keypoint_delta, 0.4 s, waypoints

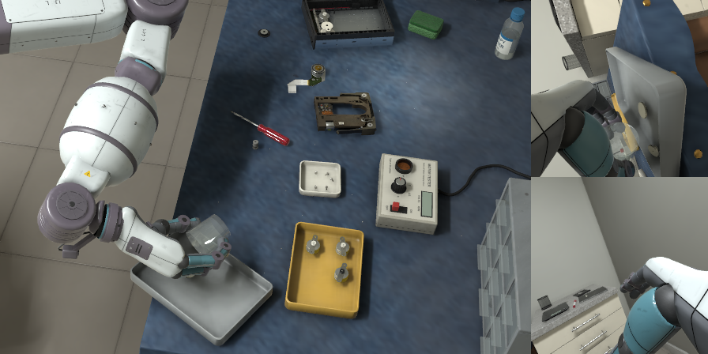R -665 1030 487, 86 48 19, 39 -35 -85, 119, tips 21 -14 152, 30 130 154, 6 130 155. L -24 1236 924, 68 39 62, -65 -4 75, 45, tips 22 -23 153, 30 -89 155, 5 -89 154. Camera 1296, 5 76 65, 100 -7 0

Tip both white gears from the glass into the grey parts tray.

R500500500 L489517497529462489503471508t501481496i499514497m500506498
